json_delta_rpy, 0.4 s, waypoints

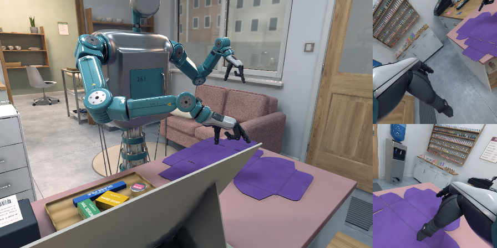R 621 -32 906, 12 43 -89, 95 22 24, 72, tips 15 -12 123, 16 106 124, 6 43 74. L 339 455 1053, 0 0 -100, -100 1 0, 72, tips 15 12 123, 16 -106 124, 6 -44 75. Base. Camera 1012 -741 1223, -62 72 -31, 76 65 2

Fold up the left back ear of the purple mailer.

{"right": {"position": {"x": 5.2, "y": 2.6, "z": -9.1}, "rotation": {"roll": 0.0, "pitch": -0.1, "yaw": 0.0}, "grip": 0.49, "thumb": {"thumb_x": 0.1, "thumb_y": 16.9, "thumb_z": 0.2}, "index": {"index_x": -1.0, "index_y": -19.2, "index_z": -3.7}, "middle": {"middle_x": 0.0, "middle_y": 0.0, "middle_z": -0.1}}, "left": {"position": {"x": 37.9, "y": -33.5, "z": -28.2}, "rotation": {"roll": 1.1, "pitch": -2.0, "yaw": -11.0}, "grip": 0.50, "thumb": {"thumb_x": 0.1, "thumb_y": -16.9, "thumb_z": 0.2}, "index": {"index_x": -1.0, "index_y": 19.2, "index_z": -3.7}, "middle": {"middle_x": -0.5, "middle_y": 0.7, "middle_z": 0.7}}, "base": {"forward": 0.0, "left": -0.1, "turn_left": 0.0}}
